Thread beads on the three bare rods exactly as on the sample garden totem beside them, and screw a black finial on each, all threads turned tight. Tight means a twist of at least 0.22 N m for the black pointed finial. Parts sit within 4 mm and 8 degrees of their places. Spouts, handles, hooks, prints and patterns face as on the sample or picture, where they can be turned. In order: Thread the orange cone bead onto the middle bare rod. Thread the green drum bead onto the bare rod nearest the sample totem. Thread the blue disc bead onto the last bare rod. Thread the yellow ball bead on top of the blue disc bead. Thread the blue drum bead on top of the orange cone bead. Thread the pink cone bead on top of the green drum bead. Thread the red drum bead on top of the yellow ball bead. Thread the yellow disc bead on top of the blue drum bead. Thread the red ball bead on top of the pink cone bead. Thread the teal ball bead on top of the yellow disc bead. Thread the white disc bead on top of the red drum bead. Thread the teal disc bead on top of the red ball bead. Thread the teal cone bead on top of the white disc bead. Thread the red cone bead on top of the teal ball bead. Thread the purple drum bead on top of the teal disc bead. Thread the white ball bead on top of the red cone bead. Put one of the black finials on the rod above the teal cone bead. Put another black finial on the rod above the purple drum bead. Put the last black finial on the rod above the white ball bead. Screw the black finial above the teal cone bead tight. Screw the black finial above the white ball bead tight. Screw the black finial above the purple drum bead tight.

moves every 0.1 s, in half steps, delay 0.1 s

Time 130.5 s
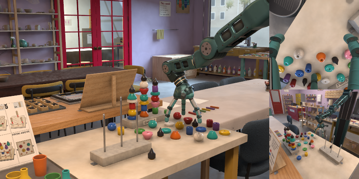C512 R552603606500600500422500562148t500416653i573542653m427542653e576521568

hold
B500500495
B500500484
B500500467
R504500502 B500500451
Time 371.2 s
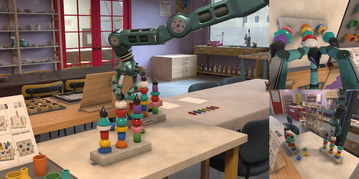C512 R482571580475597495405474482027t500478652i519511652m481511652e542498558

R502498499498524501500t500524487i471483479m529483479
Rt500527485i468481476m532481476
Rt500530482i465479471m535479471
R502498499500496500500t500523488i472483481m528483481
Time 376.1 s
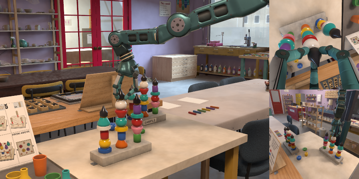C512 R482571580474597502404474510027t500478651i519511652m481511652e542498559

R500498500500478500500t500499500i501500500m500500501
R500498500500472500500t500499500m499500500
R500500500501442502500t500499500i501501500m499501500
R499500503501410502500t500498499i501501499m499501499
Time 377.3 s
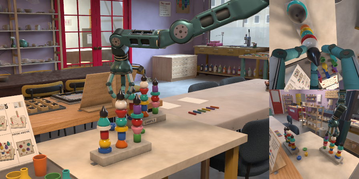C512 R482571580500596474498474404041t500472652i525515652m475515652e544505557

R497500499500392500500
R497500499500400500500
R499500498501438502500
R501500502501478502500
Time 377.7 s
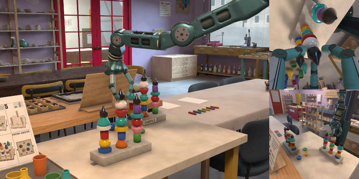C512 R482571580518596481566473430042t500471652i526515652m475515652e545507557

hold
hold
R500500500
hold
R500500500500504500500t500505500i495497500m505497500
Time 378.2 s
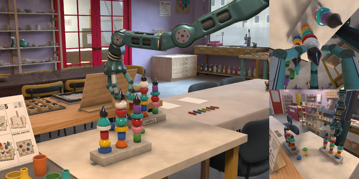C512 R482571580519597483573474437042t500471652i526515652m475515652e546508557

R502500499500512500500t500511500i490494500m509495500
R502500499500518500500t500512500i490494500m510494500
R502500499500518500500t500504500i495497500m505497500
R503500498499538498500t500511494i485491491m514492492
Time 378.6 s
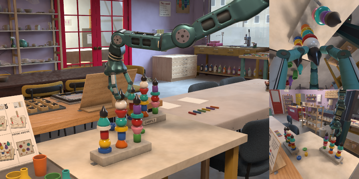C512 R482571580518597482568475431030t500477654i521512654m480512653e546508557

R504502500499574498500t500523486i471483479m528484480
R504502500499598498500t500532480i463479469m536479470
R506500499500606500500t500531481i464479471
R506498499500608500500t500530482m535480472
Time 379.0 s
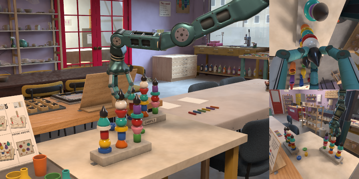C512 R482571580508596475529474408027t500478652i519511652m482511652e545507557

R505498497499608498500
R505498497499608498500t500529483
R504498495499606498500t500526485i468481476m532482476
R504498495499606498500t500521489i473484482m526485482
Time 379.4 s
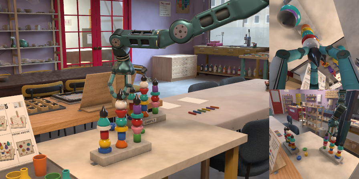C512 R482571580487597477454474415026t500478651i519511652m482511652e544504557

R503498494498608501500t500522488i473484481m527484481
R501498495498608501500
R501498495498608501500i473484481
R501498495499582498500
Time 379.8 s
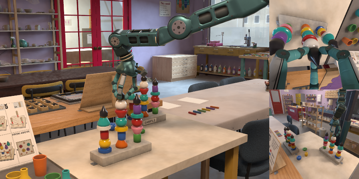C512 R482571580475596493407474474027t500478651i519511652m481511652e542499558

R501498497499540498500t500522489i473484481
Rt500525487i469482478m531482478e501500502
Rt500528485i466480474m534480474e506516499
Rt500529483i465479472m535479472e504508500
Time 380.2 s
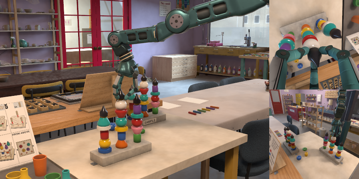C512 R482571580475597503404475510027t500478651i519511652m481511652e541496559

Re503500501
Re502500499
Re502502499
R502496499501496502500t500515493i480488489m520488489e502504499
R502496499501488502500t500499500i499500500m501500500e502506499
R502498499501480502500i501500500m499500500
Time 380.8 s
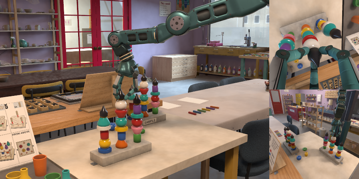C512 R482571580475597502404475510027t500478651i519511652m481511652e541497559

R502498499501476502500t500499500i501501500m499501500
R500498500498456501500t500499499i501501499m499500499
R498500504500424500500t500498500i501501499m499500499
R496500505501402502500t500497500i502501500m499500499
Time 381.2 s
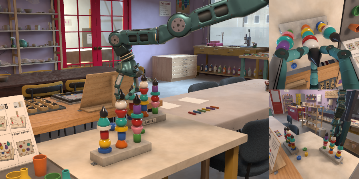C512 R483571579474597497404474490033t500476651i521512652m477513653e542498558

R498502504501394502500i502501500
R498500504501392502500
R498500504502392499500
R498500504502394499500
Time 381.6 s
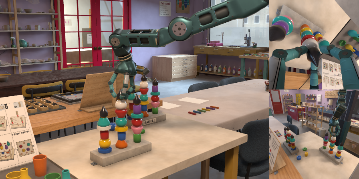C512 R482571579483596479437473427037t500473651i523513652m477513652e543503557

R497500502501394502500i502501500m499501500
R496500500501392502500t500499500
R496500500500392500500t500499501
R497500499500394500500t500499501
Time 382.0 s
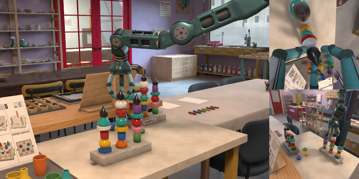C512 R482571580502596474508474404038t500473651i524514652m476514652e545506557

R497500499501394502500t500499501
R497500499501418502500m499501500
R500500500500460500500t500499500
hold
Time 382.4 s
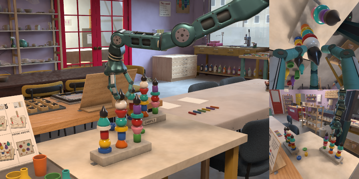C512 R482571580519597482570474433040t500472652i525514652m475514652e546508557

R501500502
hold
hold
hold
R502500499500508500500t500502500i499499500m502499500
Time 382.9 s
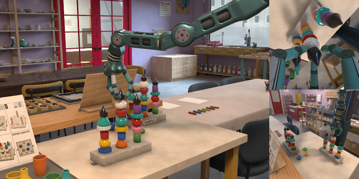C512 R482571580520597483573474437041t500471652i525514652m475515652e546508557

R502500499500516500500t500508500i494496500m506496500
R501500502500518500500t500511500i491495500m509495500
R501498502500524500500t500512500i491495500m510494500
R503500501500554500500t500506498i494497498m505497498
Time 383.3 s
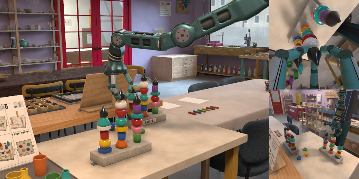C512 R482571580518597481567474430032t500476653i521512652m479512652e546508557

R506502499500588500500t500517490i479488487m520488487
R506502499499604498500t500528482i466480474m533481475
R506500499499608498500t500532480i464479470m536479471
R506498499500608500500i464479471m535480472
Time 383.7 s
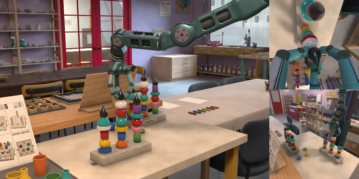C512 R482571580505596474520474406028t500477652i519511652m481511652e545507557

R505498497500608500500t500527485i468481476m532482477
R504496495499606498500t500522489i473484482m526485483
R504498495499608498500t500521489i474485483m525485484
R504498495499608498500t500523488i472484481m527484482
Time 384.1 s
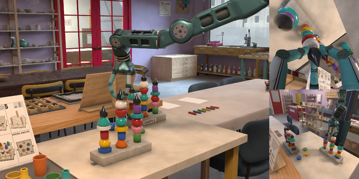C512 R482571580485597479446474420027t500478652i519511652m481511652e544503557

R503498494498608501500t500522489i473484482m526485483
R501498495498606501500i474485483
R501498495500598500500
R502498496499562498500
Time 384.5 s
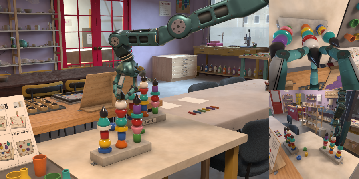C512 R482571580474597495405474483027t500478652i519511652m481511652e542499558

R501498497498524501500
R502498499498504501500t500524487i471483479m529483480
Rt500527485i468481476m532481477
Rt500530482i465479471m535480472
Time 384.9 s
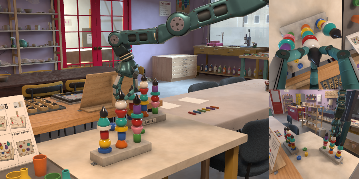C512 R482571580474597503404474511027t500478652i519511652m481511652e542497559

Rt500523488i472483481m528484481
R502496499500492500500t500508497i489494495m510494495
R502496499500484500500t500499500i501500500m499500500
R500498500501478502500t500498500
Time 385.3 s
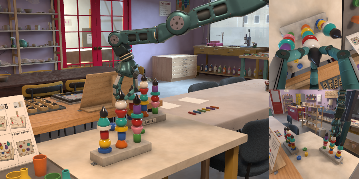C512 R482571580475597502404475509028t500478651i519511652m481511652e541496559

R500498500501468502500t500498500i501501500m499501500
R499498503501440502500t500498500i502501500m499501500
R498500504501410502500t500497500i503502500m498501500
R498502504500396500500
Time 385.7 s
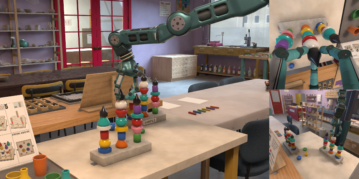C512 R483571579474597495405474483033t500475652i521512652m478513652e542498558

R498500504500394500500t500499500
R498500504500394500500t500499500i502501500m499501500
R498500504501394502500t500499500
R497498502501392502500m499501500
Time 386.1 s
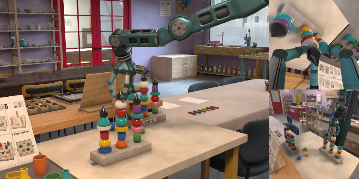C512 R482571580485596478444473421038t500473652i524514652m476514652e543502558

R498500501501392502500t500499500
R496500500500394500500
R497502499500394500500t500499501
R496500498501394502500
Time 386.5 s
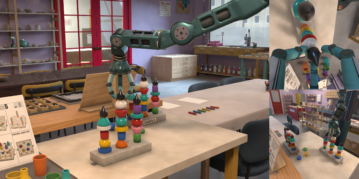C512 R482571580505596474518473405040t500472652i525514652m475514652e545506557

R497500499501402502500
R498498501501438502500
R501500502
R503502501500496500500i501500500
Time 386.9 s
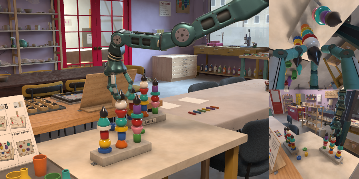C512 R482571580519597483572474436041t500471653i525514652m475514652e546508557

R500500500
hold
hold
R500500500500508500500t500504500i498499500m502499500
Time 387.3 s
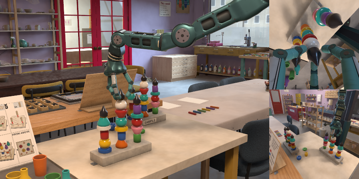C512 R482571580520597483573474437041t500471653i525515652m475514652e546508557

R501500502500516500500t500509500i493496500m507496500
R501500502500520500500t500513500i490494500m510494500
R503500501500526500500t500506500i490494500m510494500
R504500500499556498500t500507497i493496497m507496497
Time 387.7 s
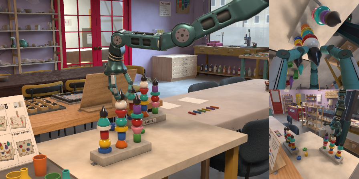C512 R482571580518597481567474430031t500476654i521512653m479512653e546508557

R506502499499588498500t500519489i478487486m522487486
R506502499499604498500t500531481i466480473m534481473
R506500499500606500500t500533479i463479470m537479469
R505498497500608500500i464479471m536479470
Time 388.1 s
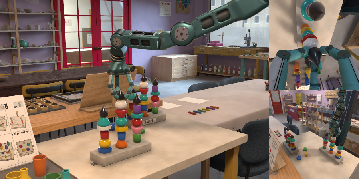C512 R482571580505596474519473406027t500478652i520511652m481511652e545506557

R507498496499608498500t500531481m536479471
R504498495499606498500
R504498495499606498500
R503498494499608498500
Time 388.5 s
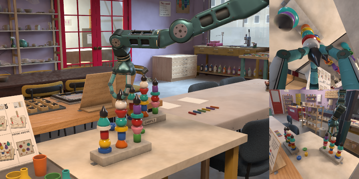C512 R482571580485596478446474420027t500479652i519511652m481511652e544503557

R503498494497608499500
R501498495498606501500
R501498495500600500500
R500498496500564500500
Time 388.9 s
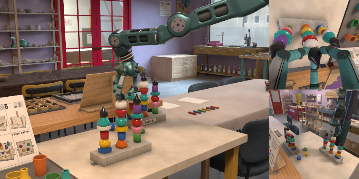C512 R482572580474597495405474483027t500479652i519511652m481511652e542498558

hold
hold
hold
R500498500498492501500t500516492i480488488m520488488
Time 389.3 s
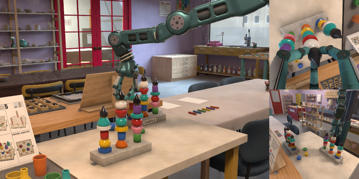C512 R483572580475597503404475511027t500479652i519511652m481511652e541496559

R500498500498484501500t500499500i499500500m501500500
R500498500500478500500i501500500m499500500e505508497
R500498500501470502500t500499500i501501500m499500500
R498500501501440502500t500499499i501501499m499500499
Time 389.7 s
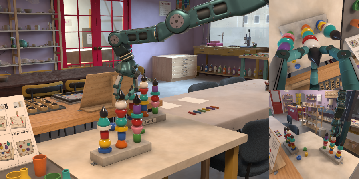C512 R483571580475597500403475502031t500476652i521512653m480512653e541496559

R498500504501410502500t500498499i501501499m499501499
R498500504500394500500t500495500i504502500m496502499
R498500504500394500500t500495501
R498500504500394500500t500497501
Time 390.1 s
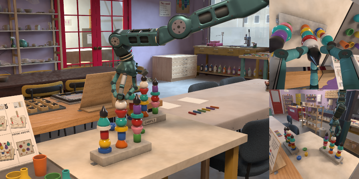C512 R482571579478596485418474449036t500474652i522513652m477513652e542500558

R498502504501394502500
R497500502501392502500
R498500501501392502500
R497498499501394502500
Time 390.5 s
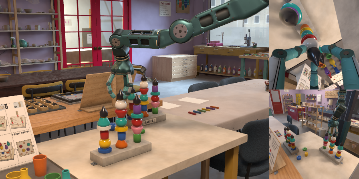C512 R482571580494596474479473406042t500471653i525514652m474515652e544505557

R497500499500394500500
R496500498500394500500
R497500499501402502500
R498500501501438502500
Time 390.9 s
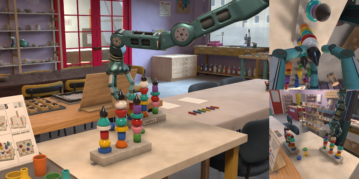C512 R482571579515596477553473419042t500471653i525514652m474515652e545507557

hold
R501500502500496500500
hold
hold
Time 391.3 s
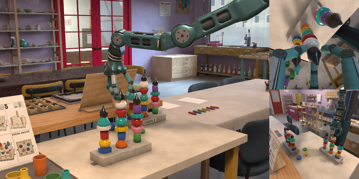C512 R482571580520597483573474437042t500471653i525514652m474515652e546508557

R500500500500510500500t500503500i498499500m501499500
R500500500500516500500t500509500i493496500m506496500
R500500500500518500500t500512500i490494500m509495500
R502500499500524500500t500512500i490494500m510494500
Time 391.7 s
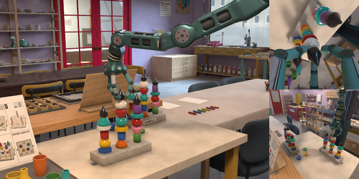C512 R482571580519597482569474433037t500474653i523513652m476514652e546508557

R504500500500556500500t500502499i498499499m505497500
R506502499499588498500t500514493i483490491m514492492
R508502498499604498500t500526484i469482478m528484480
R506500499499608498500t500534478i461478468m536479470
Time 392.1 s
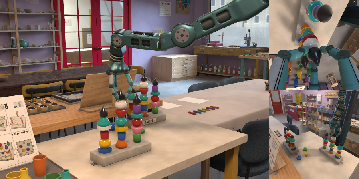C512 R482571580510597476538474411030t500477654i520512653m480512653e545507557

R505500497499608498500t500533479i463478469
R504498495499608498500t500532481m535480472
R504498495500608500500i463478470
R503498494500608500500
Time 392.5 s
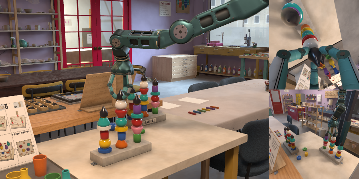C512 R482572580490596476463473411027t500479652i519511652m481511652e544504557

R503498494499608498500
R501498495497606499500
R500498493498606501500
R499498494498600501500e492472507
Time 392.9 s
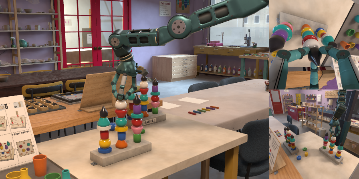C512 R483572580476597491410474465027t500479652i519511652m481511652e542500558

R500498496497562499500
R499498498498524501500
R499498498500504500500
hold
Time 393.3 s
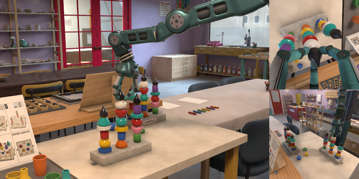C512 R483572580475597502404475511027t500479652i519511652m481511652e541495559

hold
R500498500498490501500t500524487i470483480m529484481
R500498500499482503500t500509496i489493495m511494495e502512499
R500498500501478502500t500499500i500500501m499500500e502516499
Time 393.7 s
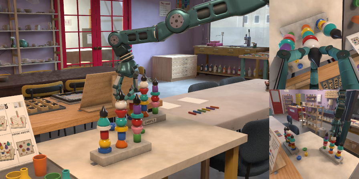C512 R483572580475597502404475509027t500479652i519511652m481511652e541494559

R500498500501472502500t500499500i501500500
R498498501500442500500t500499500i501501500m499501500
R498500504500412500500t500499500i502501499m499501500
R498500504501396502500t500496499i505503499m497502499
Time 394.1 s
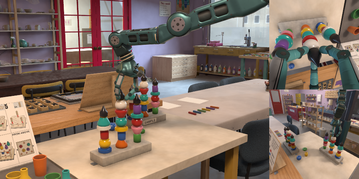C512 R483571579475597495405474483032t500476652i521512653m478513652e541497559

R498500504501394502500t500495500m496502500
R497500502500394500500t500495500i503502500m497502500
R497500502500394500500t500498500
R498500501500394500500
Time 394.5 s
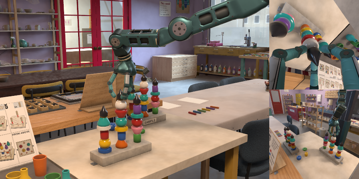C512 R482571580485596478444473421041t500471652i525514652m475514652e543502558

R498500501501394502500
R496500500501394502500
R497502499500394500500
R497500499500392500500
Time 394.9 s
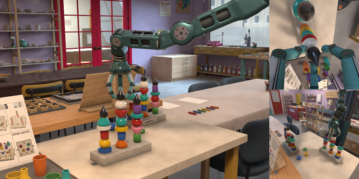C512 R482571580505596474517473405042t500471652i525515652m474515652e545506557

R497500499501400502500
R498500501501438502500
hold
hold
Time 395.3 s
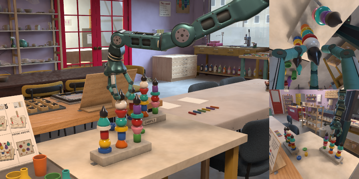C512 R482571580519597483572474436042t500471652i525515652m474515652e546508557

hold
hold
hold
R500500500500508500500t500505500i496497500m504498500
R500500500500514500500t500510500i491495500m509495500
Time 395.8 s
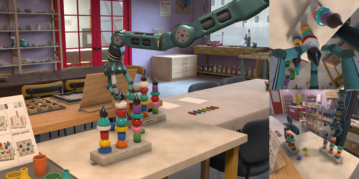C512 R482571580519597483573474436042t500471652i525515652m474515652e546508557

R500500500500518500500t500511500i490494500m510494500
R502500499500524500500t500508500i490494500m510494500
R503500498499556498500t500505497i492495495m507496496
R506502499499588498500t500518490i477487484m522487485
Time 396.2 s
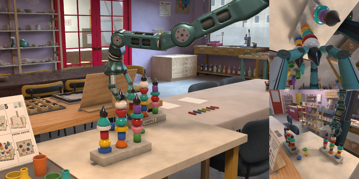C512 R482571580517597480563474427030t500477654i520512654m480512654e546508557

R506502499500604500500t500529482i465480472m534480473
R506500499500608500500t500531481i463479470m536479471
R505498497499608498500i464479471
R505498497499608498500
